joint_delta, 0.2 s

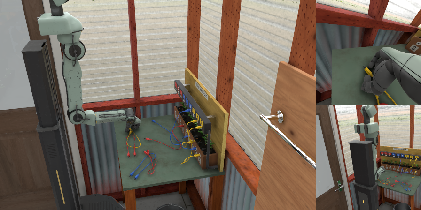R joints -12 -12 94 39 -65 -40, 372 217 -2, -26 23 -94, 67 74 -1, 16, tips 22 32 129, 23 81 130, 8 53 89, -13 49 80. Torso joints 832. Base. Camera 235 -1622 1121, 17 88 -45, 98 -20 -2

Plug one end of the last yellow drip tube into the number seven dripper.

R500500496501504498501t500499500m500500500r500500500 B500500500
